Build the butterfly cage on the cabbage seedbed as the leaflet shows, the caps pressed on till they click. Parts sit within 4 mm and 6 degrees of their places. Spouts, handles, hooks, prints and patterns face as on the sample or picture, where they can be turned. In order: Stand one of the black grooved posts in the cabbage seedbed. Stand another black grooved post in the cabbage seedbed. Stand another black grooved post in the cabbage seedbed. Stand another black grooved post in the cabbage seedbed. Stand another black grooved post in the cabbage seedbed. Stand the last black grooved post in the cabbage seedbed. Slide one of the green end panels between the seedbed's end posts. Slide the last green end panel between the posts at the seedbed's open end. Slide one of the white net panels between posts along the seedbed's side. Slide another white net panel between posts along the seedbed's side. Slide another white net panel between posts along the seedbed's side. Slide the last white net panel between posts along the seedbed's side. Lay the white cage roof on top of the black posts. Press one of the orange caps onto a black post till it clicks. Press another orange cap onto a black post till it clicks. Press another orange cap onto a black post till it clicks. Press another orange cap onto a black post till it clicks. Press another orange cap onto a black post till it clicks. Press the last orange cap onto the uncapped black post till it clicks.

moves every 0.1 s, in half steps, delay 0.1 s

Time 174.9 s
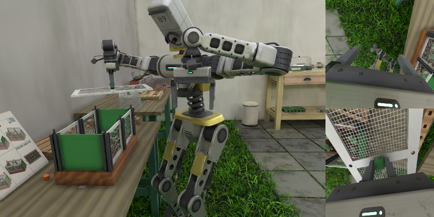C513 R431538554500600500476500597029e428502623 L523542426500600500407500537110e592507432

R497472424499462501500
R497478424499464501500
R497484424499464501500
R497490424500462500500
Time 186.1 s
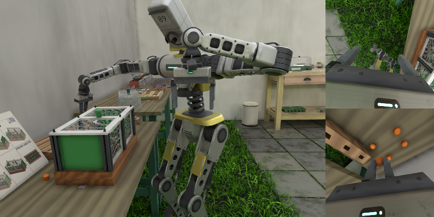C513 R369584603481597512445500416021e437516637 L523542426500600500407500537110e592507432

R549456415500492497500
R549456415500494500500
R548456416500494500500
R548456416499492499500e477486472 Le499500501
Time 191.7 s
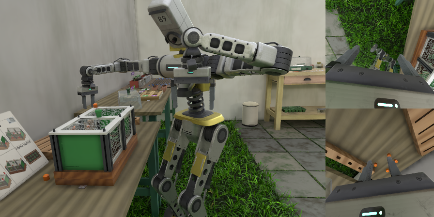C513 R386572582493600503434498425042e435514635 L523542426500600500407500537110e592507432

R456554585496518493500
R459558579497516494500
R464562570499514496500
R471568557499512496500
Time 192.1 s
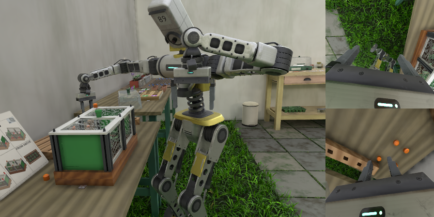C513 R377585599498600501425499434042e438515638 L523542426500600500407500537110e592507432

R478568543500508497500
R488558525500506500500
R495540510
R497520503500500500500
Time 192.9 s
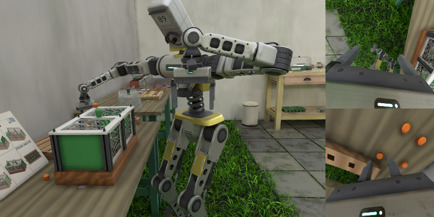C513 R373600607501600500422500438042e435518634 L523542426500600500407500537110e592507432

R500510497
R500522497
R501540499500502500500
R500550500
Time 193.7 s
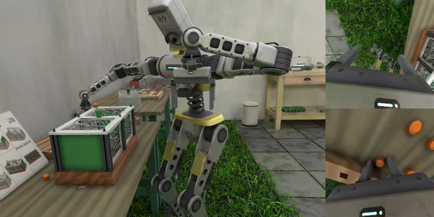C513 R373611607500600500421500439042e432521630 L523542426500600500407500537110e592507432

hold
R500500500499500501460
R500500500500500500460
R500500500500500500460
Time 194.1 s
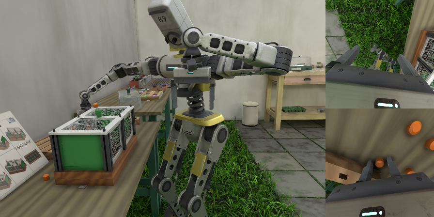C513 R373611607500600500421500439025e432521630 L523542426500600500407500537110e592507432

hold
hold
hold
R500484500
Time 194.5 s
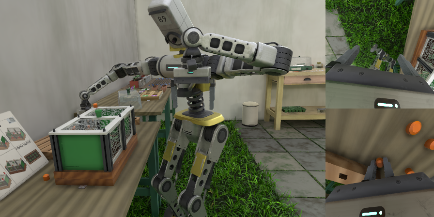C513 R373611607500600500421500439021e432521630 L523542426500600500407500537110e592507432

R503466497
R515442486
R531426471
R548424455
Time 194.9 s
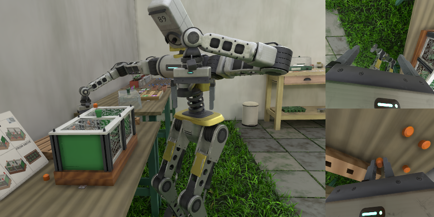C513 R375602605500600500421500439021e434519633 L523542426500600500407500537110e592507432

R562432444
R570444434
R574452430
R576456429
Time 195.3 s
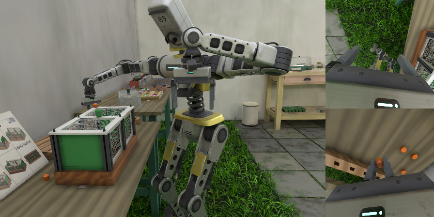C513 R389588593499600500421499438021e440516640 L523542426500600500407500537110e592507432

R576456429
R576458429
R577458427
R577458427
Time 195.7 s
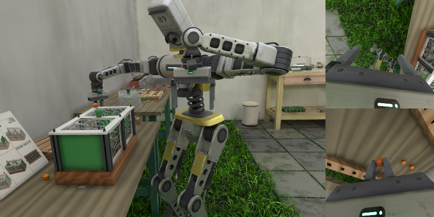C513 R405579578499600500421499439021e441515640 L523542426500600500407500537110e592507432

R576456429
R576456429
R576458429e463484455 Le500502500
R576458429
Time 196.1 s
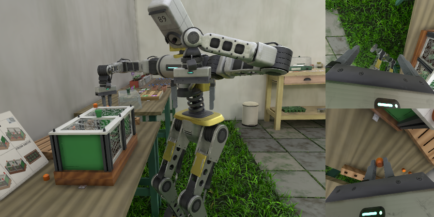C513 R421570562499600500421500438021e435514635 L523542426500600500407500537110e592507432

R576456429
R576458429
R576458429
R574458430e465464407
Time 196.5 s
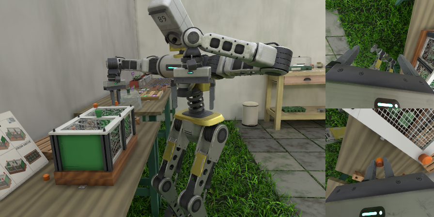C513 R437560547499600500421500438021e426510621 L523542426500600500407500537110e592507432

R573462431
R570470434
R565478438
R547494456
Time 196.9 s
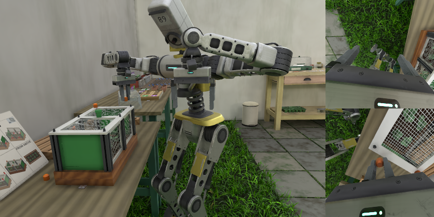C513 R453553533499600500421500438021e420503599 L523542426500600500407500537110e592508432

R526510475
R510512490
R503506497
hold
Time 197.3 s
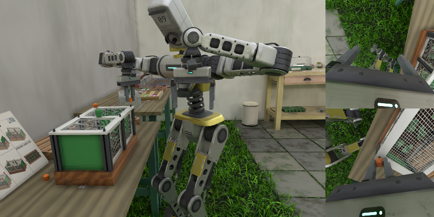C513 R458554528500600500421500439021e419501589 L523542426500600500407500537110e592508432

hold
hold
R500508500
R500514500
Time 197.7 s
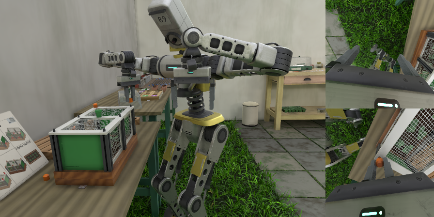C513 R458554528500600500421500439021e419502589 L523542426500600500407500537110e592508432

R500516500500498500500
R500516500
R500516500
R499518501
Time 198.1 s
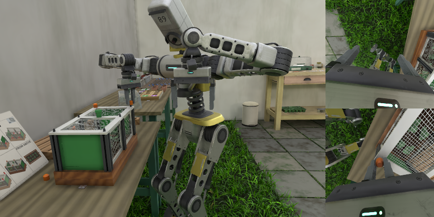C513 R458558528500600500422500438021e418503589 L523542426500600500407500537110e592508432

R499520501
R500524500
R501526501e500504497
R501532501
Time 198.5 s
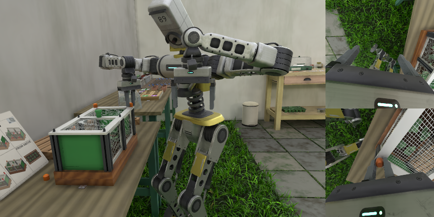C513 R458560528499600499422499438022e418505589 L524542426500600500407500537110e592507432

R499528501501500499500
hold
hold
R500514503
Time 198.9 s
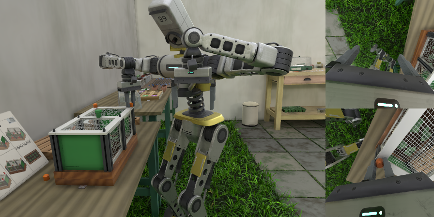C513 R458561528500600499422500438021e418504589 L524542426500600500407500537110e592507432

R500504503501500499521
R500502503
R501500501
R499502499
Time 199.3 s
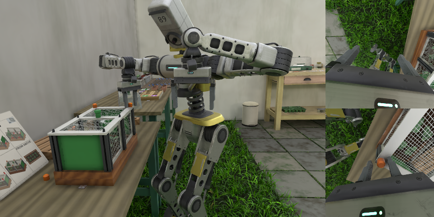C513 R458561528500600500422500438042e418504589 L524542426500600500407500537110e592508432

hold
hold
R499486499
R497470500
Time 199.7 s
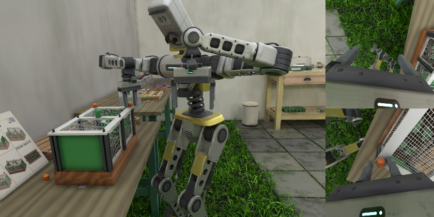C513 R458561528500600500422500438042e418504589 L523542426500600500407500537110e592507432

R490450507
R477440519500498503500
R448458538501492504500
R422486554501488504500
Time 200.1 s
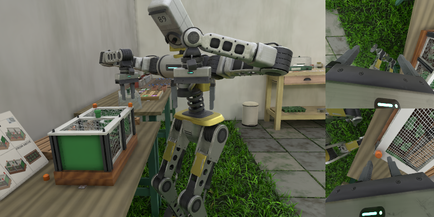C513 R456551530500600500422500437042e419501592 L523542426500600500407500537110e592507432

R410512562503488503500
R410526565504488504500
R412534564504488507500
R412536564503488506500e532522577
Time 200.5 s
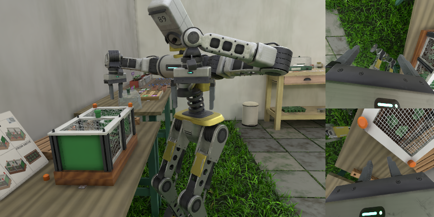C513 R436553544496600502429499430042e422506611 L523542426500600500407500537110e592507432

R413536563503488506500
R412534561503488506500
R412534561503488506500
R410534562504488504500
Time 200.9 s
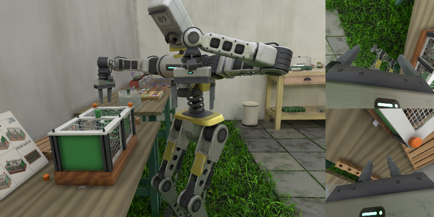C513 R417560557493600503435497424042e429510626 L523542426500600500407500537110e592507432

R412536564505486506500
R413536563504486507500
R412534561503488506500
R412534561504488504500
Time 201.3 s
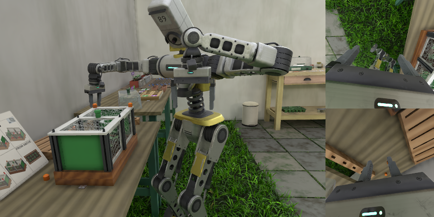C513 R398568571489599505442497418042e434513633 L523542426500600500407500537110e592507432

R412534561504488504500
R413534563503488506500
R413534563503488506500
R412536561504488504500
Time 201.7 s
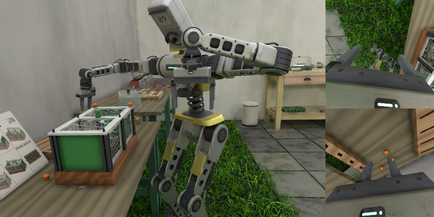C513 R379575584486599506450498414042e435515635 L523542426500600500407500537110e592507432

R412536558505488506500e484502480
R415536558505488506500e479502475
R421540553504488504500e478506468
R426546547501488504500e471512461
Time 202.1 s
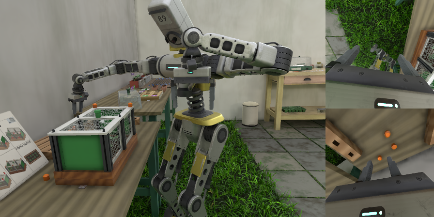C513 R361583597482598508457500410042e432516631 L524542426500600500407500537110e592507432

R439556538501492504500
R454562530503494503500
R473554515503496503500
R487538504
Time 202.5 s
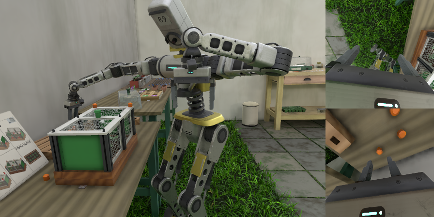C513 R349595606480598509463501407042e427519622 L523542426500600500407500537110e592508432

R496520498
hold
R500502497
hold
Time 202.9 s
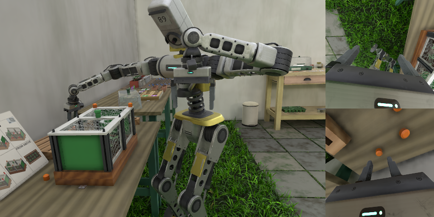C513 R348599606479597509463500407042e425522619 L523542426500600500407500537110e592508432

hold
R501510499
R501522499
R501540499499500499500
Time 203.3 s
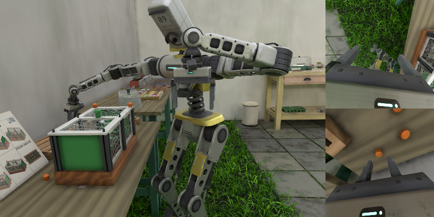C513 R348600605479597509463500407042e425522619 L523542426500600500407500537110e592508432

R500548500
R500544500
R500530500
R500514500
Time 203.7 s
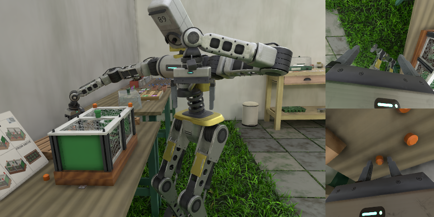C513 R349610605480598508463500407042e424526615 L523542426500600500407500537110e592508432

R500504500
hold
R500500497500500500460
R500500500500500500460
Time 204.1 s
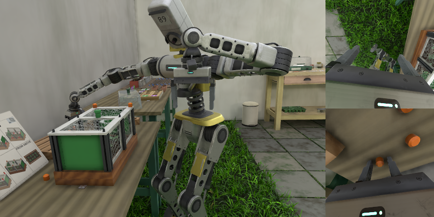C513 R348611605480598508463500407042e424528614 L523542426500600500407500537110e592508432

R500500500500500500466
hold
hold
hold
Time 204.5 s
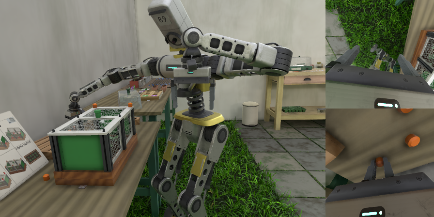C513 R348611605480598508463500407021e424528614 L523542426500600500407500537110e592508432

R500484500
R502466496
R511442479
R520426460
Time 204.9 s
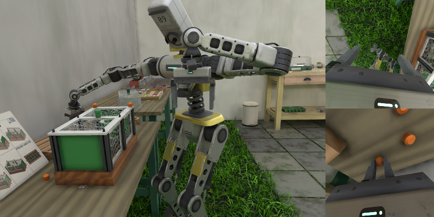C513 R349606605480598508463500407021e425526616 L523542426500600500407500537110e592508432

R529424437
R538436420
R544448409
R545456405
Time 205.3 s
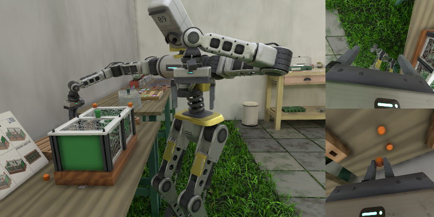C513 R354592593479598508463500407021e426519622 L523542426500600500407500537110e592508432

R545460402
R545462402
R545462402e483484467
R545460402e484482460
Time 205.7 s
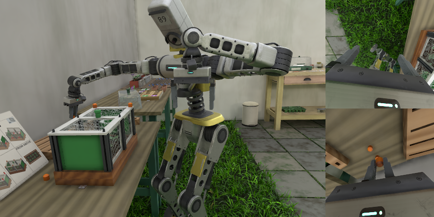C513 R365582570479598508463500407021e425516619 L523542426500600500407500537110e592508432

R545460402e483482456
R545462402
R545462402
R545462402
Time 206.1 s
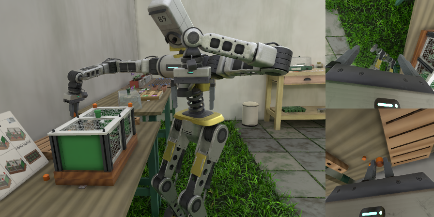C513 R375574549479598508463500407021e421512609 L523542426500600500407500537110e592507432

R545460402
R547460404
R545460405
R544462404
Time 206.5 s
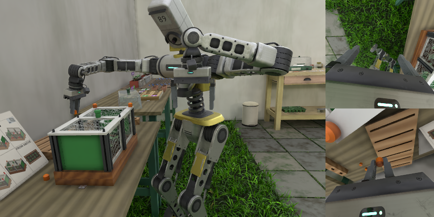C513 R385565528480598508463500407021e418509595 L523542426500600500407500537110e592507432

R545460402
R545460402e510474411
R545462405
R544466406
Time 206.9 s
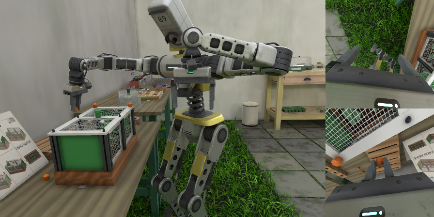C513 R394558510480598508463500407021e419505577 L523542426500600500407500537110e592507432

R542474411
R538482418
R527496441
R515510466
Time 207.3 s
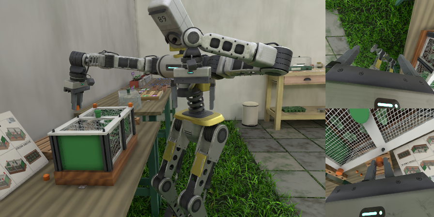C513 R404552490480598509463500407021e424502558 L523542426500600500407500537110e592507432

R505512487
R502506496
hold
R500502500
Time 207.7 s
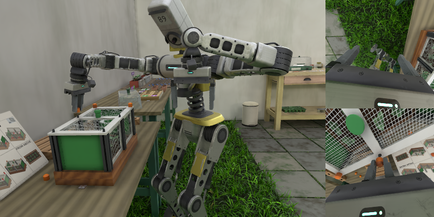C513 R405554487480598508463500407021e426503554 L523542426500600500407500537110e592507432

hold
hold
hold
R500508500
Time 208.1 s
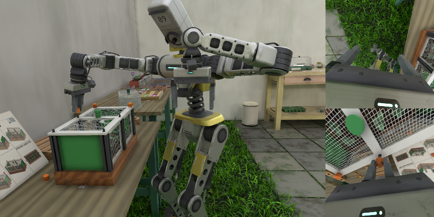C513 R405554487480598508463500407021e426503554 L523542426500600500407500537110e592507432

R501516499
R501518501
R500516500
R500518500
